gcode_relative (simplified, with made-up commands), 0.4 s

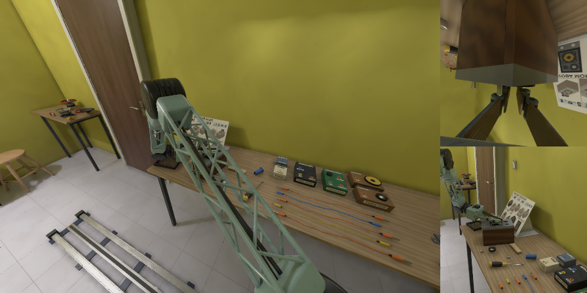R 825 -110 170, -15 -97 -16, 98 -17 9, 19. Base. Head -24 32. Camera 62 174 722, 77 -34 -54, -40 -92 0

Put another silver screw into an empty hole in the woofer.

G91 G1 X1.7 Y1.4 Z13.7 A0.4 B-1.3 C-0.5 S29.6
